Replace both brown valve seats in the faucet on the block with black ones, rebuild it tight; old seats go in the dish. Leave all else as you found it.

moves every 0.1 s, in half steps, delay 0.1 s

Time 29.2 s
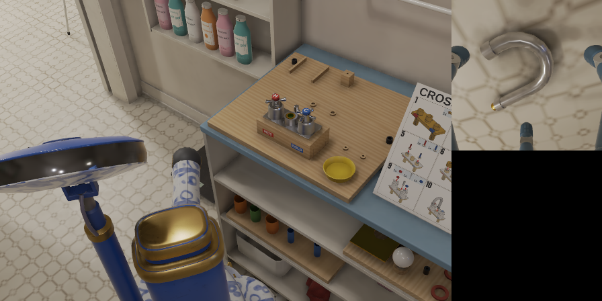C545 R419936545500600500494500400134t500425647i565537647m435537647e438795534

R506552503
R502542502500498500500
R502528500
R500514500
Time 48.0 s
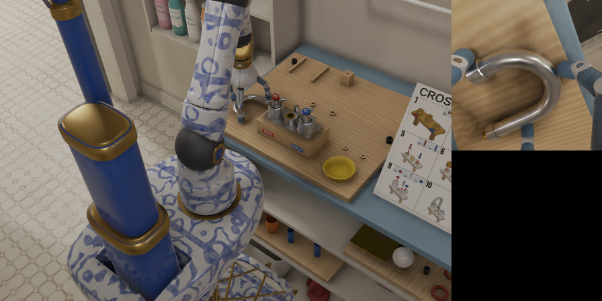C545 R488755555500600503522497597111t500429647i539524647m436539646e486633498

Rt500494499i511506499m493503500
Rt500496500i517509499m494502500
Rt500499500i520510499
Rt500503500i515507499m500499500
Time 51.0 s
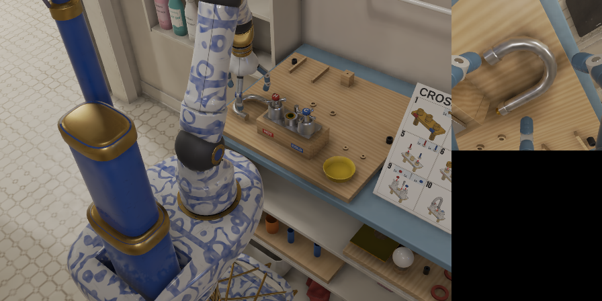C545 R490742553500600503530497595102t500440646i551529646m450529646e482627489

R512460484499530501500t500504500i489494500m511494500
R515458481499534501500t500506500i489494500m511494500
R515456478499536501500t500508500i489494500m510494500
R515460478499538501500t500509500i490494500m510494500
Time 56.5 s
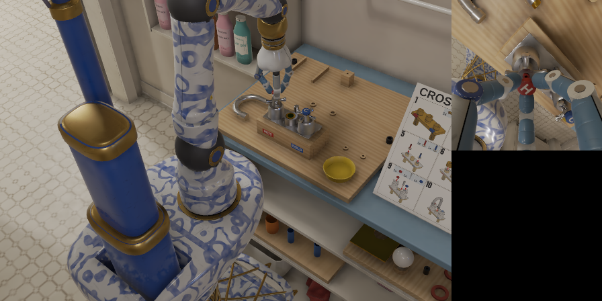C545 R510723526500600500588500452014t500485646i513508646m487507645e472619469

R581528525t500513494i483490490m515492491
R598538531t500512494i484491491m514492492
R604550533e586538555
R602560532t500513494
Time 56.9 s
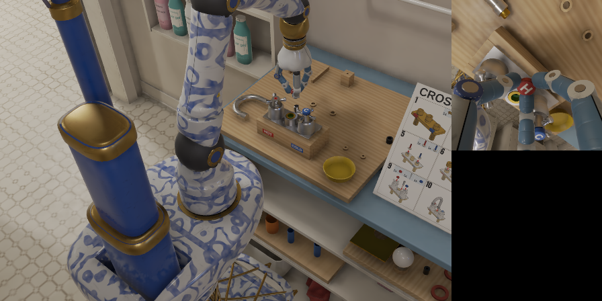C545 R529730532499600500588500452015t500484646i514507646m487507646e488626481

R597570529500500497500
R585578527
R560580519t500512495i486491492m513493493
R536572509t500511495i486492492
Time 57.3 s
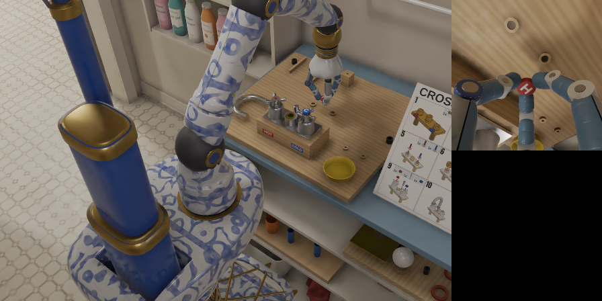C545 R548746538499600499588500452015t500484646i514508646m487507646e504638492

R516552504m512493493
R504532501
R500516500t500509495i489493494m510494494
Rt500507497i491494496m508496496
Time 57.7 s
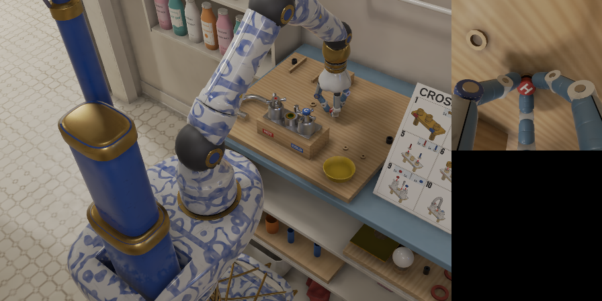C545 R552756539500600499588500452015t500484646i513508646m486508646e508642495

hold
Ri491494495m509495495
Rt500506497i493495496m507496496
Rt500502499i497498499m502499499
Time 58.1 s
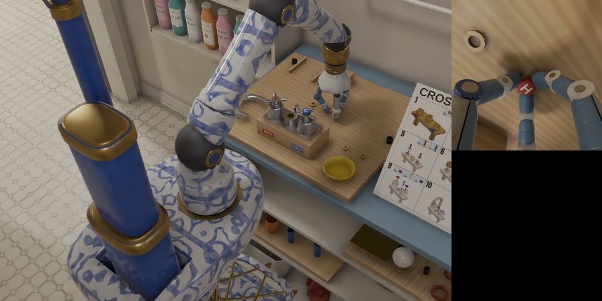C545 R552756539500600499588499452016t500484646i514508646m486508646e508642495

Rt500499500i501500500m499500500
Rt500499500i501501500m499501500
Rt500498500i502501500m499501500
Rt500498500i502501500m498501500
Rt500494500i506503500m495503500
Rt500490500i511507500m491505500
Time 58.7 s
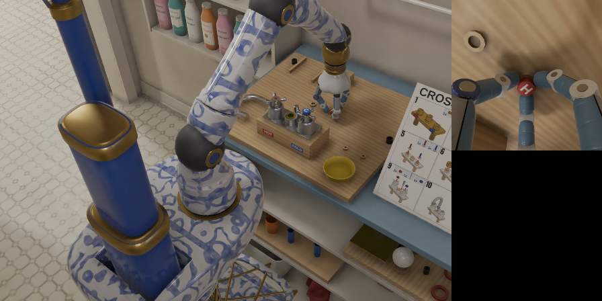C545 R552756539500600499588499452022t500481646i516509647m483509646e508642495

Ri510506500
Ri505503500m495503501
hold
hold
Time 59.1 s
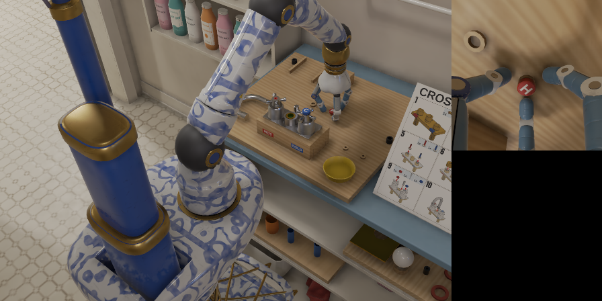C545 R552756539500600499588499452041t500471646i525515646m475514647e508642495

R500496500
R500474500
R497450500
R487434496500508500500
R473426491501520499500
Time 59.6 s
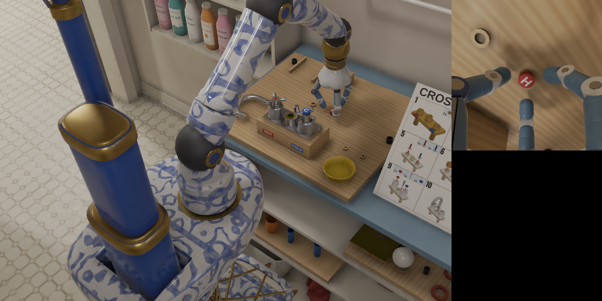C545 R551749539501600500587499452042t500471646i525515646m475514647e503637492

R446424478504530499500
R419426469506538497500
R405434467506542497500
R397442465506544500500
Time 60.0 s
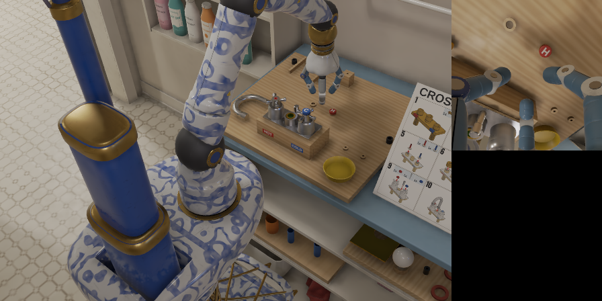C545 R538733534504600503573499432042t500471646i525515646m475514647e485625480

R396450461506544500500
R397458462506544500500
R409472468506542500500
R430490475504536501500
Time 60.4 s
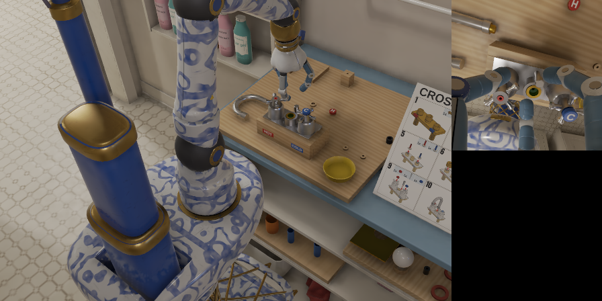C545 R515722526507599508546503411042t500471646i525515646m475514647e467618464

R459518485503524503500
R483542495501512501500
R497544500
R500534500
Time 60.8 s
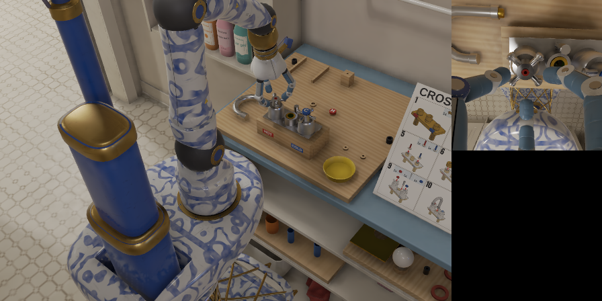C545 R508728523509599509532505405042t500471646i525515646m475514647e466618463

R499520499
R500506500
hold
hold
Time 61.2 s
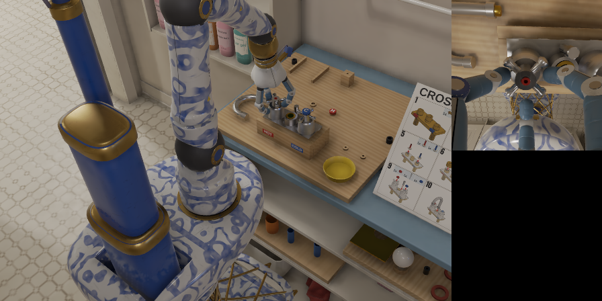C545 R508731523508599508532505405042t500471646i525515646m475514647e467619465

Rt500502500i498499500m503499500
R499500501501500501500t500505500i496498500m505497500
Ri496498500
Rt500505500i496498500m505497500
Rt500505500i496498500m505497500
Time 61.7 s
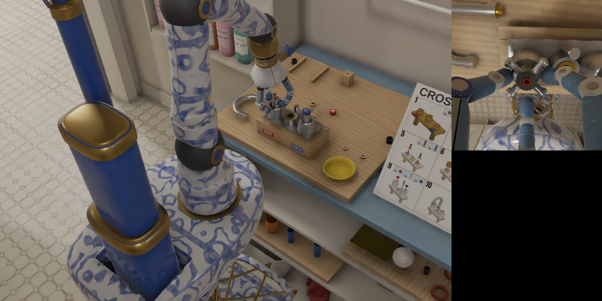C545 R507731523508599509532506405033t500476646i522513646m479512647e467619465

Rt500505500i496498500m505497500
Rt500505500i496497500m505497500
Rt500505500i496497500m505497500
Rt500499500i500499500m505497500
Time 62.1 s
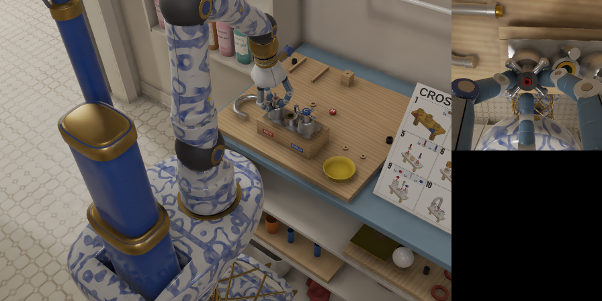C545 R507731523508599509532506405022t500481647i518511647m485509647e467619465

Ri501500500m505497500
R500500500m505497499
Rm506497499
Rm505497500
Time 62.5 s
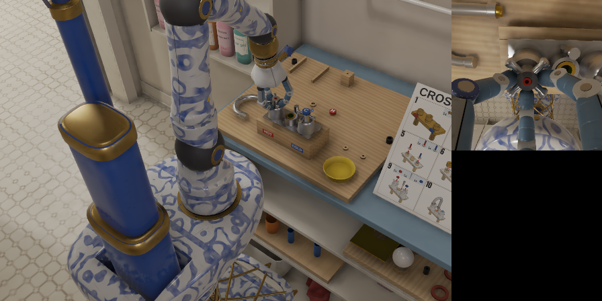C545 R507731523508599509532506405019t500479647i519511647m491505647e467619465

Rm504498500
Rt500504499i495497498m503498498
Rt500509497i489493495m508495494
Rt500510496i487492494m510494493
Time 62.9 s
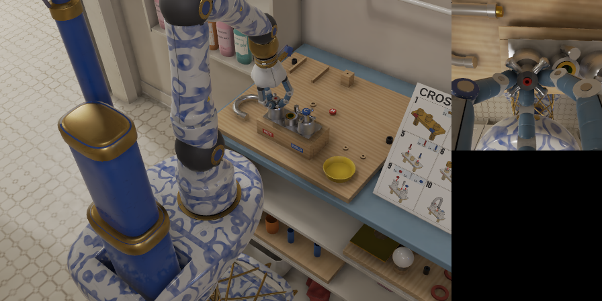C545 R507731523508599509532506405015t500481647i518511647m495503646e467619465

hold
Rt500509496
R500496500
R500478500m509496494
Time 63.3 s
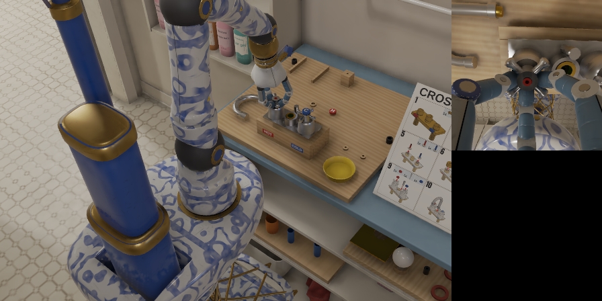C545 R507731523508599509532506405012t500482646i516510646m496502645e467619464

R500458500
R501450501
R504456510
R512484531t500510495i487491493m510495493
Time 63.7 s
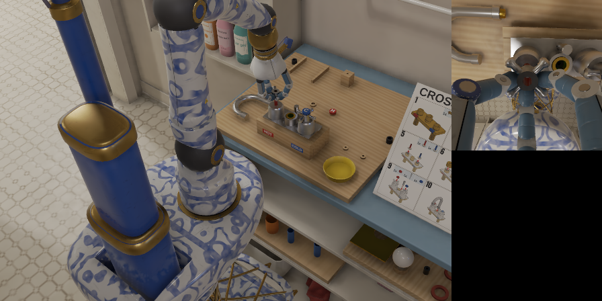C545 R508722524508599509532506405012t500482646i517510646m496502645e464618460

R519514555t500511495i485490492m511494493
R527540573t500512494i484490491m513493491
R530556584m512493492
R533566590
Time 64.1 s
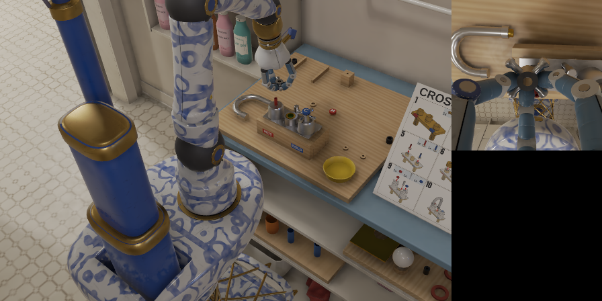C545 R512727537507599508532506405011t500482646i516510646m496502645e475621476

R534572591i485489491e568542593
R533576590
R530578584
R521572562
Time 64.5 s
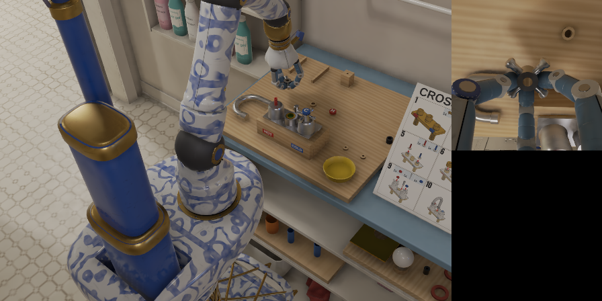C545 R520743557507599508532505405011t500483646i516510646m496502645e488632497

R513560538
R507544518
R501530504m512495492
R500514500501500499500
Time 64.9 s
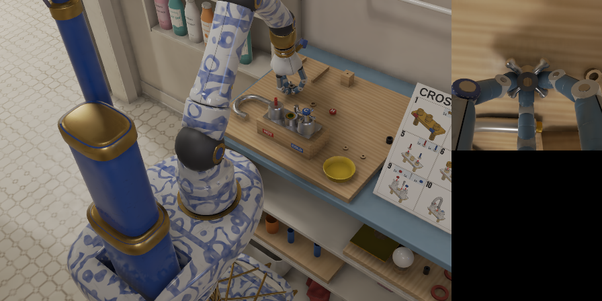C545 R522755564507599508532506405011t500483646i516510646m496502645e492639504

hold
hold
hold
Rt500506497i492494496m506497496
Rt500499500i499500500m501500500
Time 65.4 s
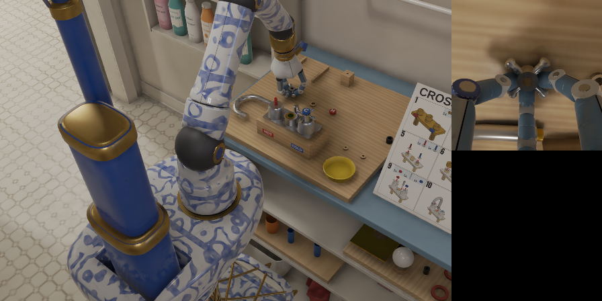C545 R522756564508599509532506405011t500483646i516510646m496502645e492639505

Ri501500500m499500500
Rt500499500i501501500m499501500
Rt500499500i502501500m498501500
Rt500498500m498502500
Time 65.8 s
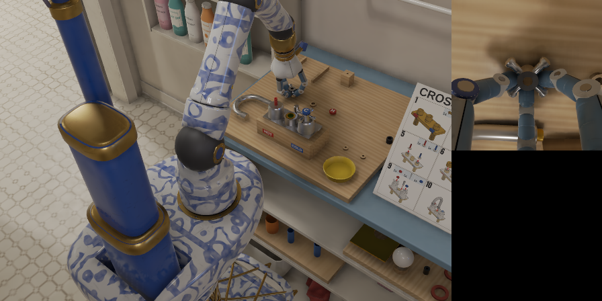C545 R522756564508599509532506405016t500480646i518512647m494503645e492639505

Rt500491500i508504500m488507501
Rt500486500i512506500m479512501
Rt500487500m480511501
Rt500494501i505502500
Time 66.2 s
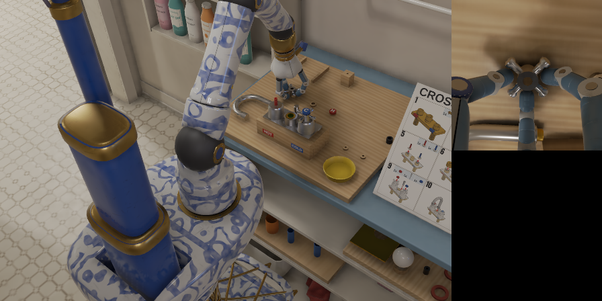C545 R522756564508599509532506405040t500469646i527516647m481511646e492639504

Rm491505501
Rt500501500m493504501
R500488500m493504501
R500466500m493504501
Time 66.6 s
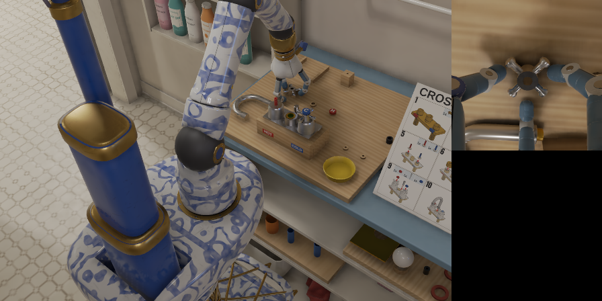C545 R522756564508599509532506405051t500466647i530517647m472516646e491638504

R498442493500494500500m499501500
R495426485497486500500m502499500
R489418465494476500500
R480418442493466502500
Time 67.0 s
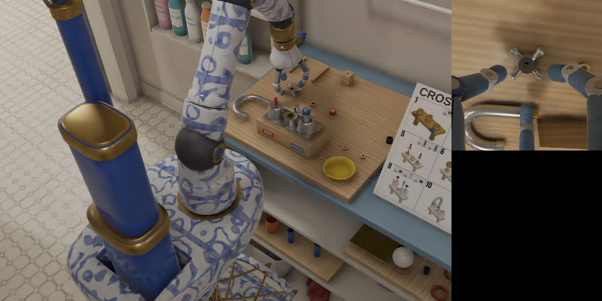C545 R522742562508599508539505408053t500466646i530517647m469518647e487631495

R473424421492460503500
R471432411490456504500
R470442404490452504500
R467456402490450504500
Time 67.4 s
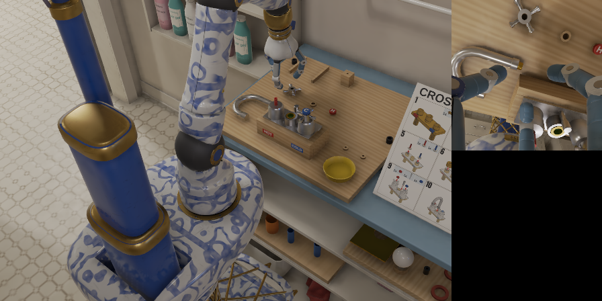C545 R516726544504600505566501424052t500466646i530517647m470517647e478622477

R471482411490454504500
R479512433492460506500
R486540456494472506500
R493562479497486503500
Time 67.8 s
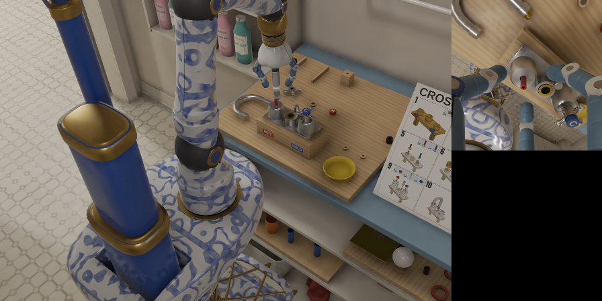C545 R510725527500600501586500449052t500466646i530517647m470517647e472619469

R497562494497494500500
R500546500
R500526500500500500500
hold
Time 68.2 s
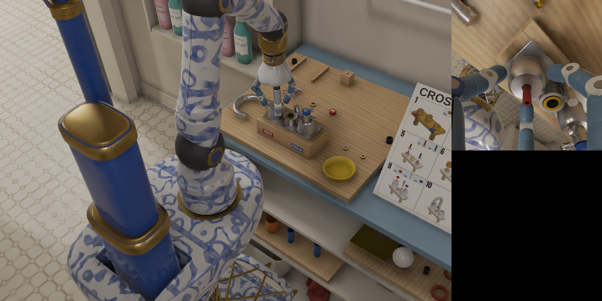C545 R509736526500600500588500453052t500466646i530517647m470517647e477621474

hold
hold
R500500500t500505500i495497500m504498500
R500500503
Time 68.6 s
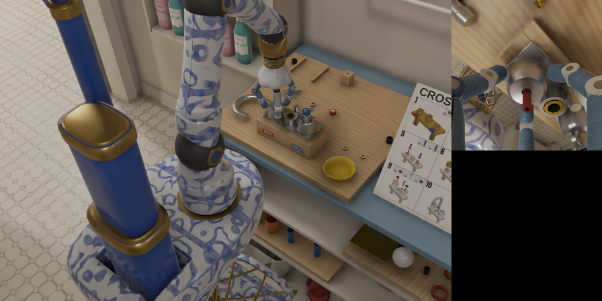C545 R509737525500600500588500453050t500468646i529516647m471517647e477621474

Rt500505500i495497500m504498500
R500500500t500505500i495497500m504498500
Rt500500501i499500500m504497500
Rt500502499i496498498m503498499
Rt500507497i490494496m508495497
R500496500t500511496i486492494m512493495
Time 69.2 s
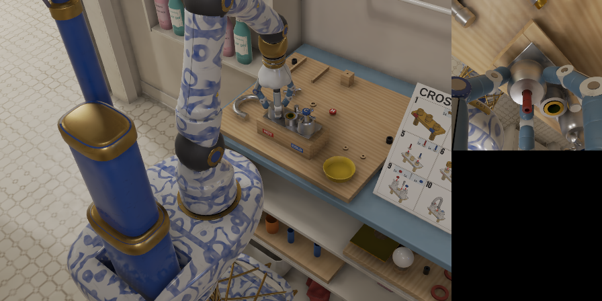C545 R509737526500600500588500453041t500471647i525514647m475515647e477621474

R500478500m512493495
R500456500t500511496i486492494m514492494
R500432500t500513495i485491493m516491493
R503416500i484490493
